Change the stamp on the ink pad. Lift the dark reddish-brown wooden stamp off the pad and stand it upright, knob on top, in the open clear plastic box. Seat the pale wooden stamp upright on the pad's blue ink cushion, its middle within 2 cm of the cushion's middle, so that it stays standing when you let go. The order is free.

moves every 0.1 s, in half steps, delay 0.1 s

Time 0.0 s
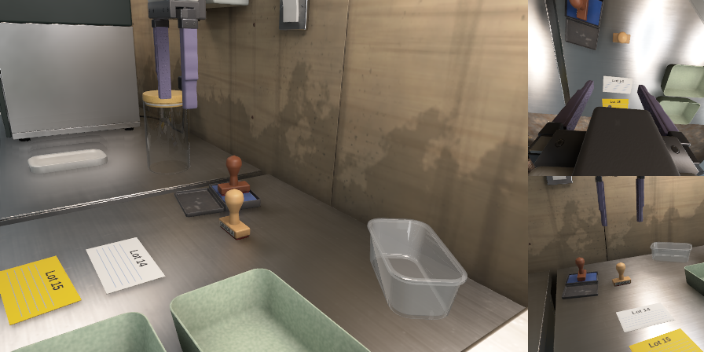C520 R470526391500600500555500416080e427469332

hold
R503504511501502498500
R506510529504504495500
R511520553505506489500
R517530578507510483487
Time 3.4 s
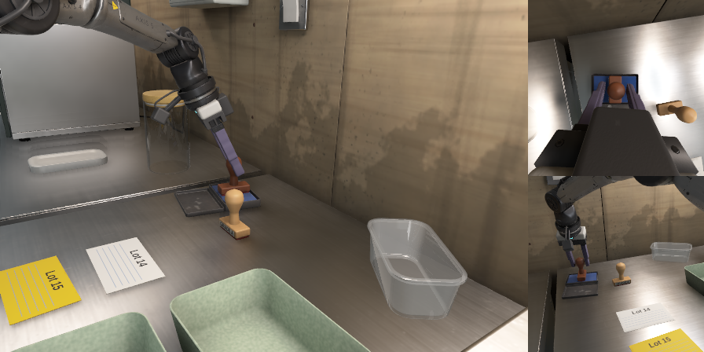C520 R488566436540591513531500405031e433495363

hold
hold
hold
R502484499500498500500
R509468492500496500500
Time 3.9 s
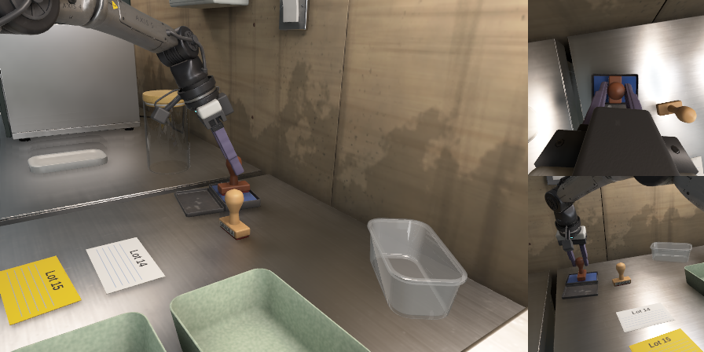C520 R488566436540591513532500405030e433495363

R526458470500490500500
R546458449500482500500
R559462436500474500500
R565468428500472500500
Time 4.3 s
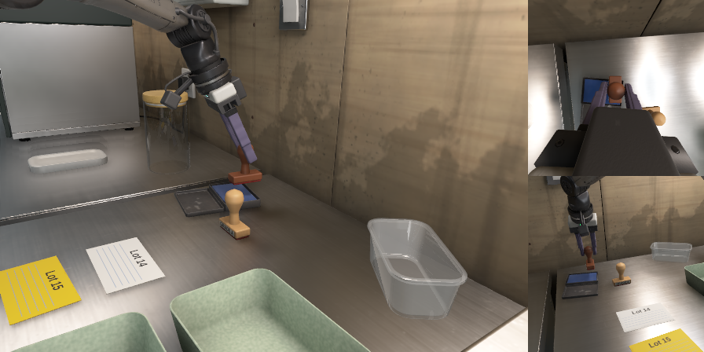C520 R496557428539591518542500409030e435489357

R569474422500470500500
R569478422500468500500
R569480422498466499500
R571482423498464499500
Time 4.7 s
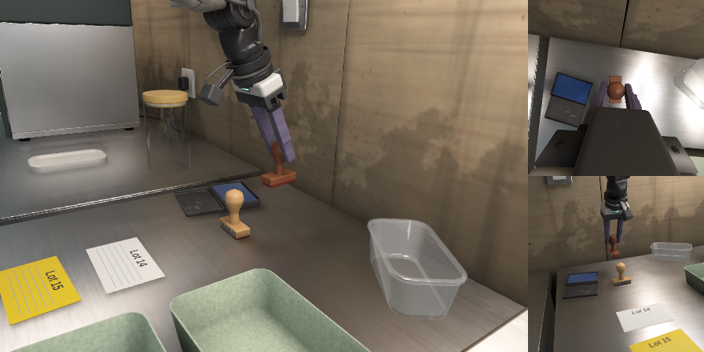C520 R511551411533591526562500421030e441482343

R571484423500464500500
R570486420501466498500
R570490420499466498500
R570492420498466499500
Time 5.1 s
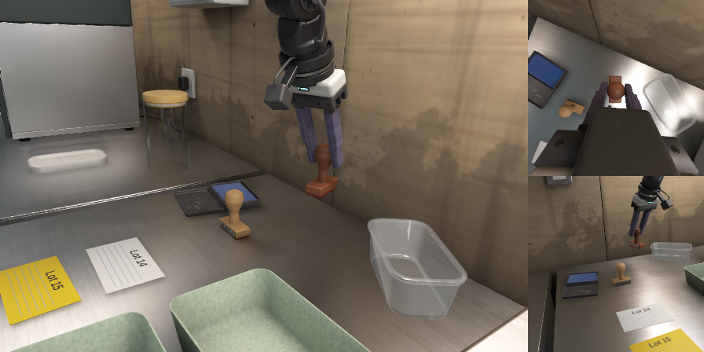C520 R526548394525590534580500440030e450481332

R570496420500466500500
R570498420500468500500
R564502425498472499500
R557508435499478498500
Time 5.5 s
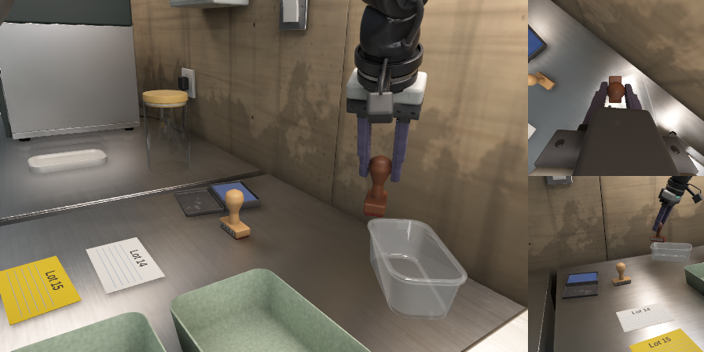C520 R542547376516591539592500462030e463487324

R541512454501484498500
R525514472500490500500
R512510487
R503504497500498500500
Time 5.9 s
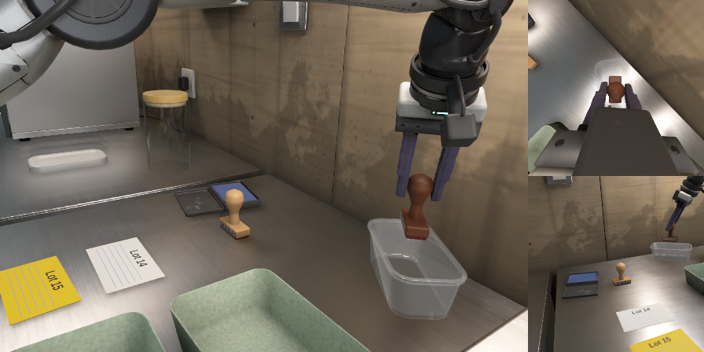C520 R550549367512591541596500472030e472496320

hold
hold
R500518500
R500540500
R498556499
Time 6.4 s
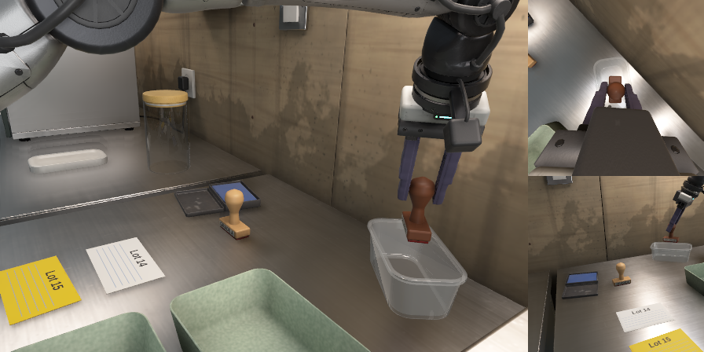C520 R550551367512591541596500473030e473496319

R498560499
R500554500
R500544500
R500532500
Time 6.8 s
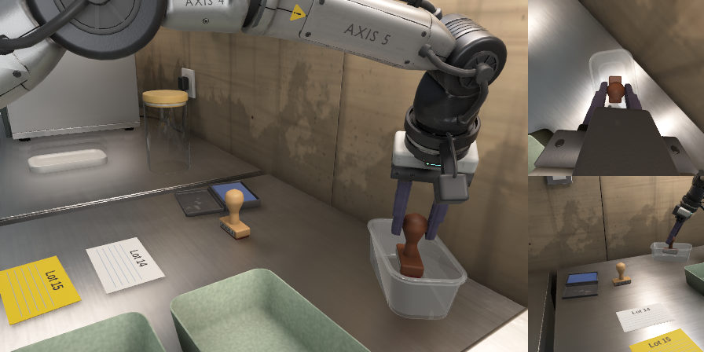C520 R550563367512591541596500473030e473497320

R500520500
hold
R500502500
hold
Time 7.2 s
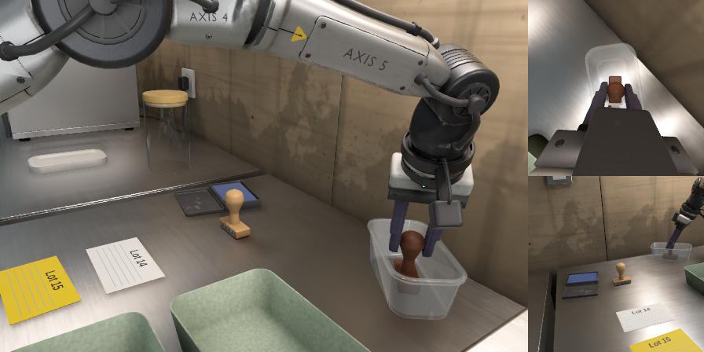C520 R550569367512591541596500473030e474498320

hold
R500500500500500500510
hold
hold
hold
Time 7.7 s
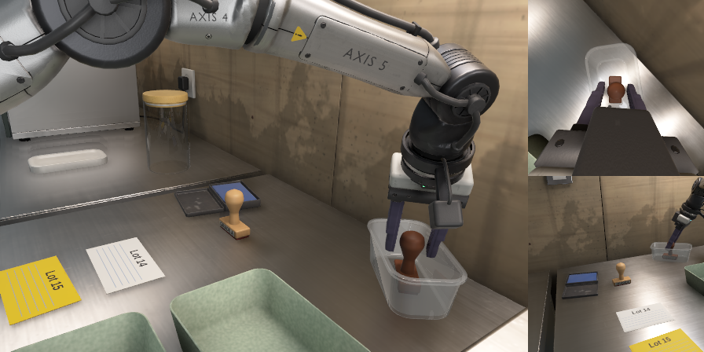C520 R550569367512591541596500473040e474498320

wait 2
R501486498
R497470495
R491454495
R479444500500500500503
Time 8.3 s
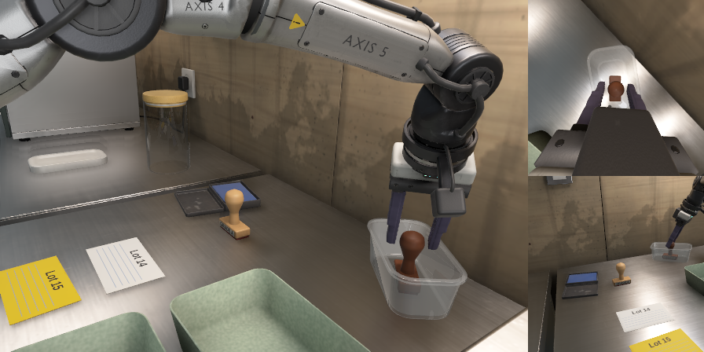C520 R549564366512591541596500473040e473497319

R451454517
R423470534500500500511
R411482540
R408486542499498502507
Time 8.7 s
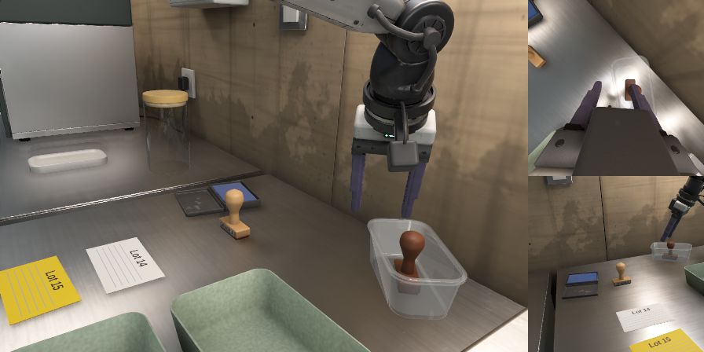C520 R537555371512590541596499472051e464487320

R408492542
R410494544
R410496544
R410498544
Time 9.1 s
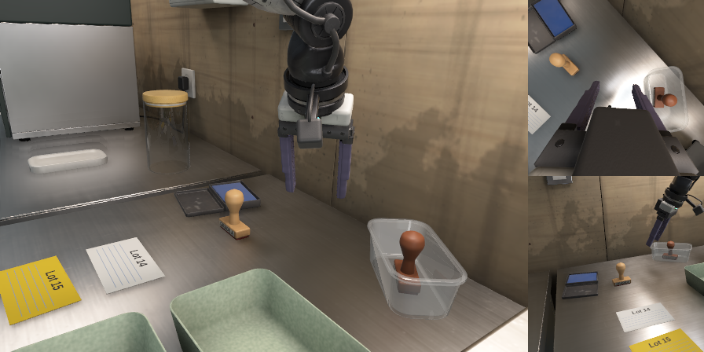C520 R516553381512591541596500473058e449477322

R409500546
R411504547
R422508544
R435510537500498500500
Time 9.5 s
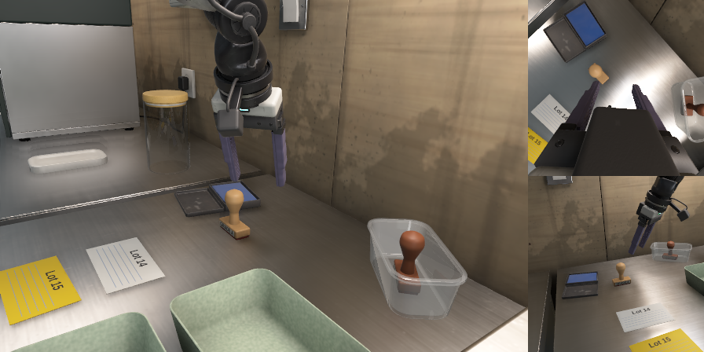C520 R497554391511591541596500473058e437471323

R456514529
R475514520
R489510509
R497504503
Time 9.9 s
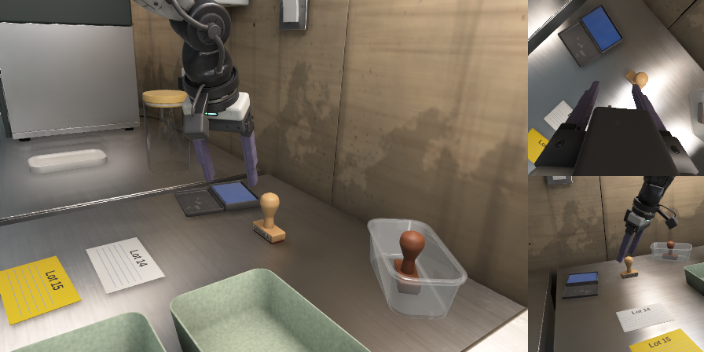C520 R488557396511591541597500474058e432470325

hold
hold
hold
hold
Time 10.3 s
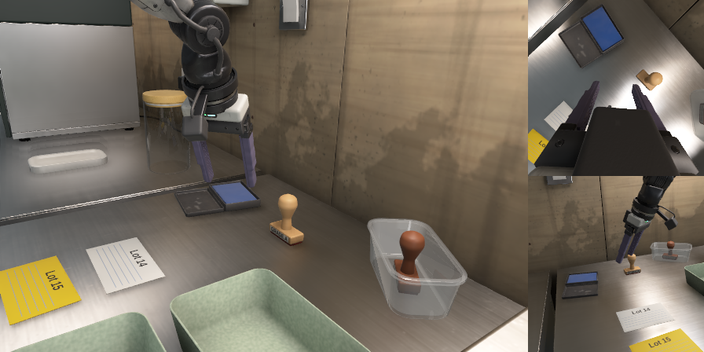C520 R488557397511591541597500474058e432470326

hold
R520500497
R540500493500502500500
R564502488500504500500
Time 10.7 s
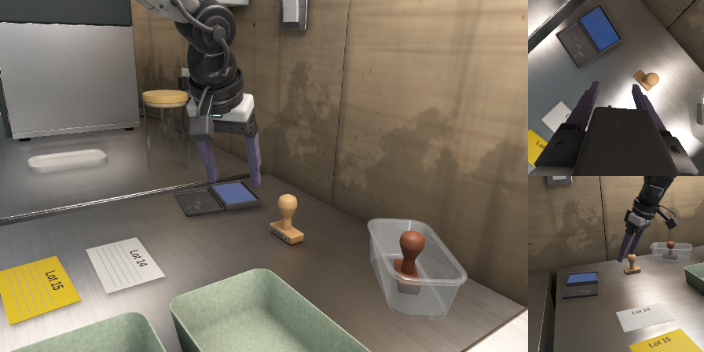C520 R491557396511591541596500474058e433471326

R583506487500504500500
R581522495500504500500
R563536506500504500500
R538542513
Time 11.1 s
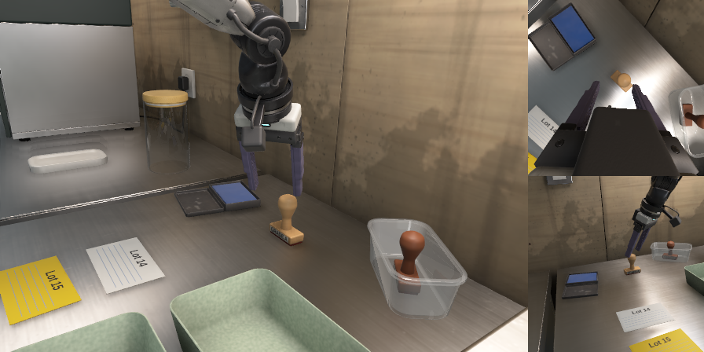C520 R507560395512591540596500471058e443476328

R516544517
R506536516
R503522511
R500510506
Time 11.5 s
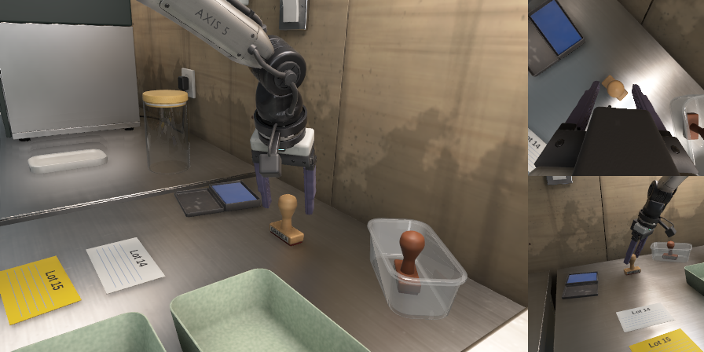C520 R511569398512591540595500470058e449482333

R499504502
hold
R500500500500500500460
R500498500500500500460
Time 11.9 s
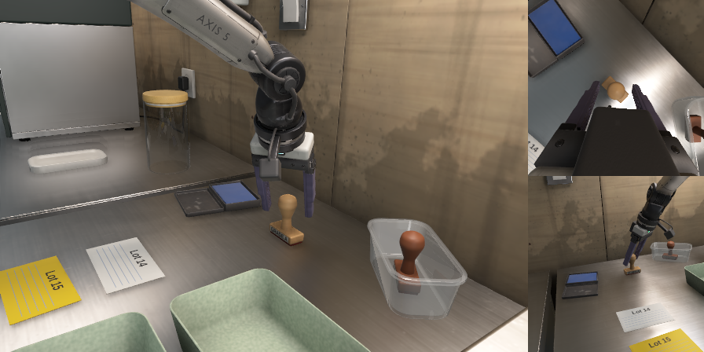C520 R511570398512591540595500470058e450483333

R500498500500500500460
R500500500500500500461
hold
R500500500
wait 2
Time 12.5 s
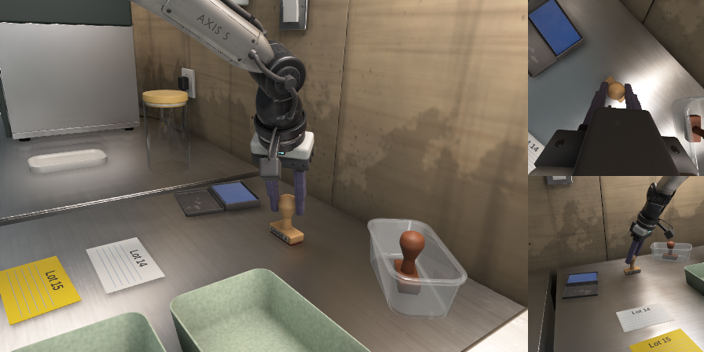C520 R511569398512591540595500470029e450483333

R499484502
R495468509500502500500
R480458534500504500500
R464458558500506500500
R454462576500510500500
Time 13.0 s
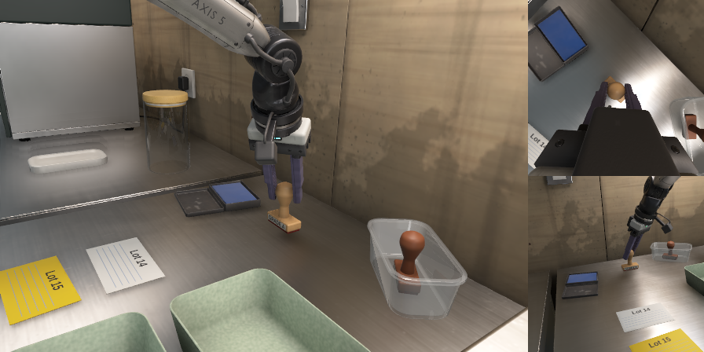C520 R509564402513591540595500469029e448481334

R448472585500512500500
R444480590500512500500
R444486590502510501500
R450494585502510501500
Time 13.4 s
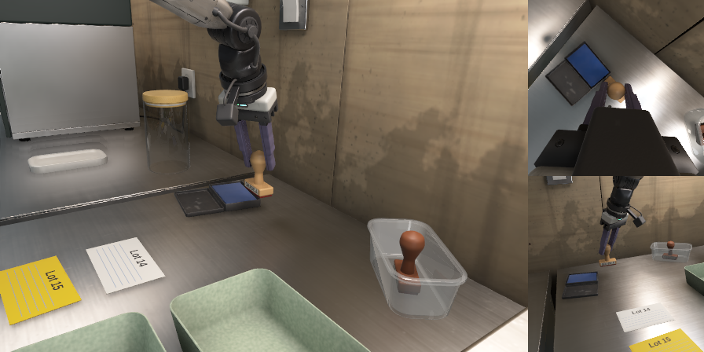C520 R498557420517591538592500461029e441482343

R457502575502508501500
R468510553500506500500
R481512530
R492508514
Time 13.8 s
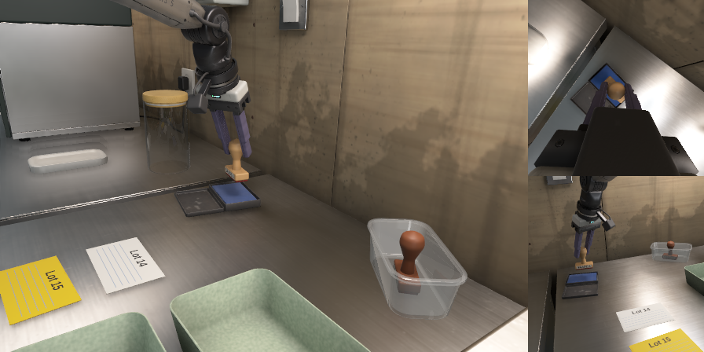C520 R488557436519591537589500455029e437487352

hold
hold
hold
R500514500
R500526500500502500500
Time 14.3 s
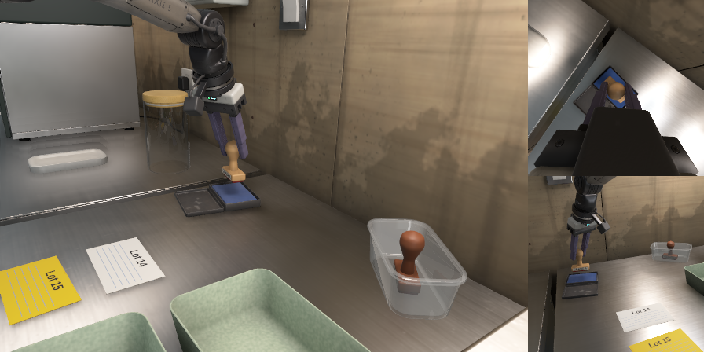C520 R487558438519591538589500455029e437488353

R500530500
R500526500
R500522500
R500514500
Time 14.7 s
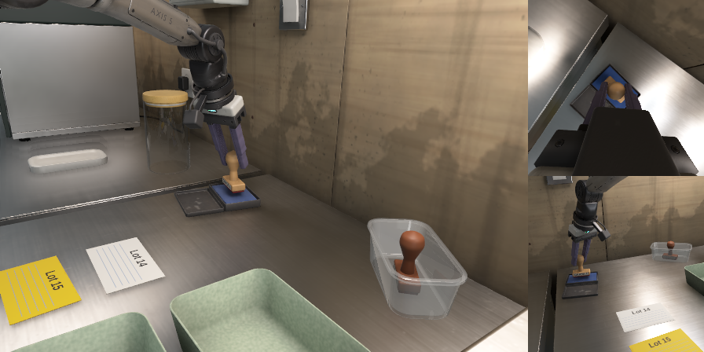C520 R487564438519591537589500454029e438489354

R500508500
hold
hold
R500504500500500500521
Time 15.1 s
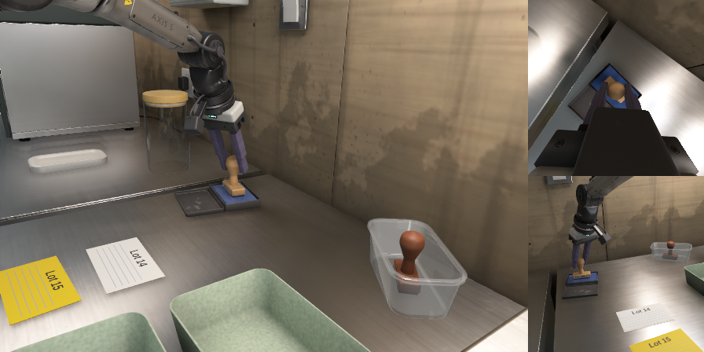C520 R487566438519591538589500454029e438490355

hold
hold
hold
hold
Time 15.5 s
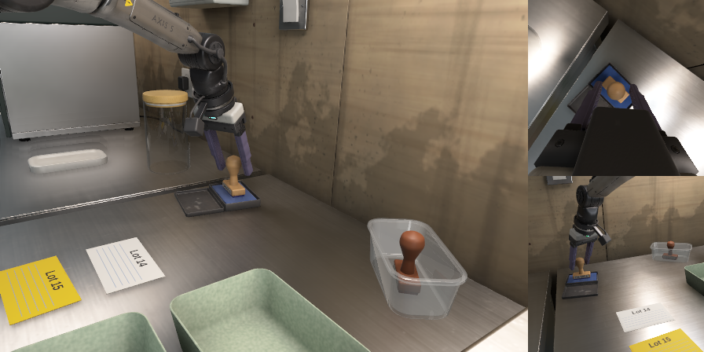C520 R487567438519591538589500454050e438490355

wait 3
R499486498
R497470495500500500530
R495448490
R491434483
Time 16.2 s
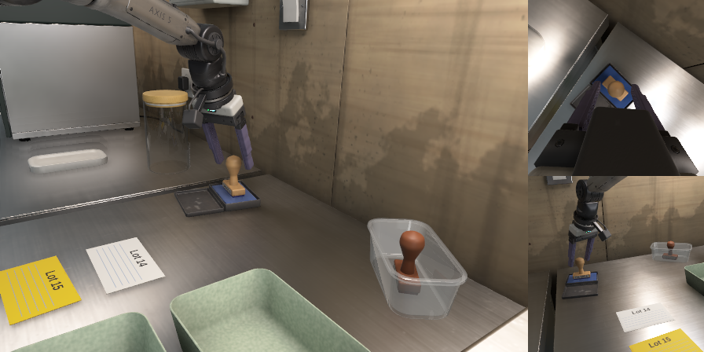C520 R487562437519591538589500454063e437488354

R484426470
R478430460
R478438462
R481452465
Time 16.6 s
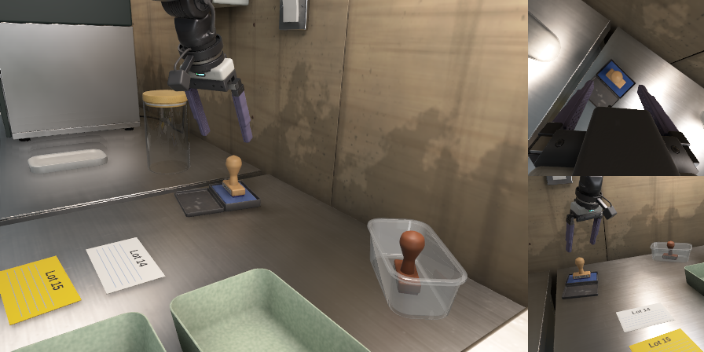C520 R483546430519590538589500454080e433480346

R485466475
R491478483
R494492492
R499498498
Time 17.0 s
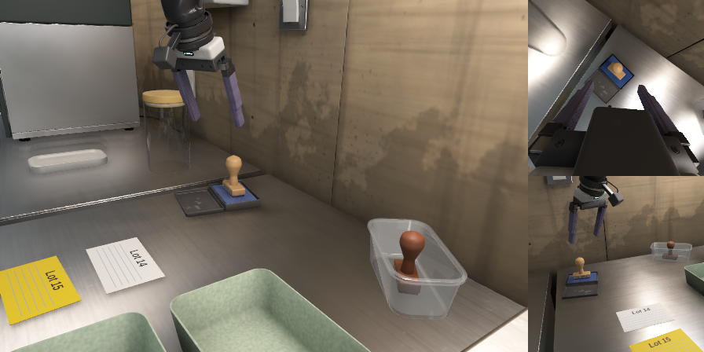C520 R480539425519591538589500454080e429475340

hold
hold
hold
hold
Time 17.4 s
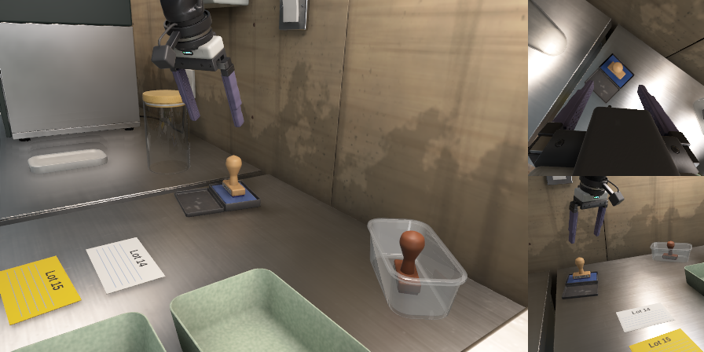C520 R480540425519591538589500454080e429474340

hold
hold
hold
hold
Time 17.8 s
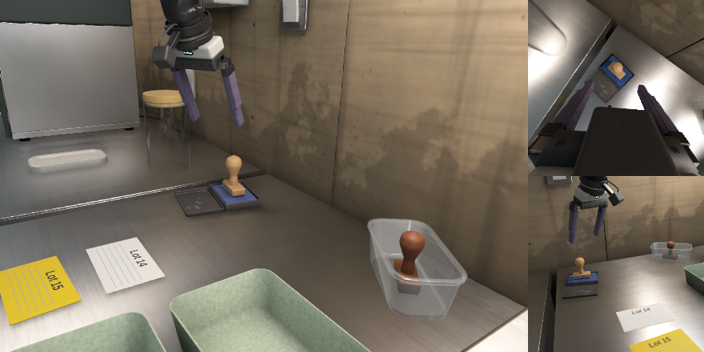C520 R480540425519591538589500454080e429474340

done
